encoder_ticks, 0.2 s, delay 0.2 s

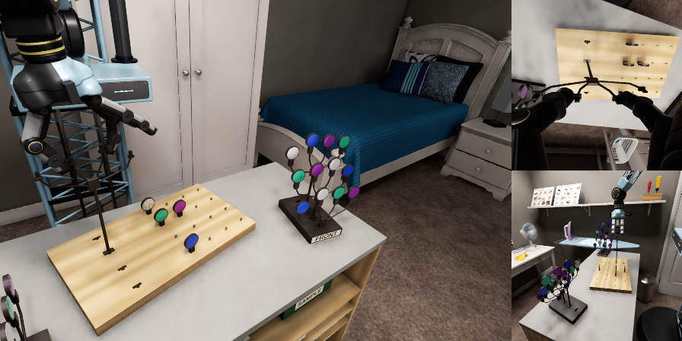R joints -6 18 -11 124 16 43 -123, 557 2 289, -4 13 -99, -27 95 14, 64, tips 0 -45 176, 30 121 160, 0 43 178, -30 124 157. Torso joints 654. Base. Camera 1136 -12 573, -70 50 -51, 53 84 9
1981,2247,1922,3463,2226,2533,653,64,0,-45,176,30,121,160,0,43,178,-30,124,157,654,0,0,2048

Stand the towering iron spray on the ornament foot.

1980,2242,1921,3461,2223,2539,656,47,0,-21,171,30,110,169,0,7,169,-30,111,168,654,0,0,2048
